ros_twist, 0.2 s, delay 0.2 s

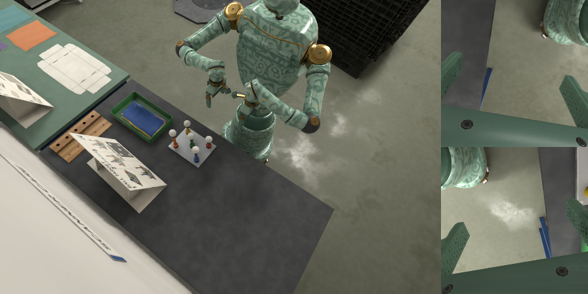R 388 -95 215, -1 -1 -100, 100 4 -1, 110. L 386 109 220, 1 0 -100, -100 -3 -1, 110. Base. Camera 1058 409 1227, -39 -26 -88, -61 79 4

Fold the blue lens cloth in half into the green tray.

right_twist: {linear: {x: 0.000, y: 0.000, z: 0.000}, angular: {x: 0.00, y: 0.00, z: 0.00}}
right_gripper: {position: 0.110}
left_twist: {linear: {x: 0.000, y: 0.000, z: 0.000}, angular: {x: 0.00, y: 0.00, z: 0.00}}
left_gripper: {position: 0.110}
cmd_vel: {linear: {x: -0.044, y: 0.079}, angular: {z: 0.00}}
